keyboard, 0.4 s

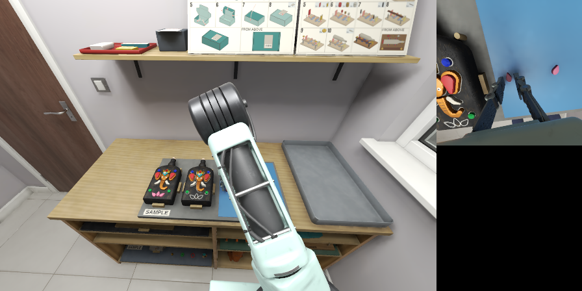R 45 683 496, -1 100 -1, 100 1 5, 27. Base. Camera 734, 0 64 77, 100 0 0

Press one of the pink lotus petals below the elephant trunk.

> f10
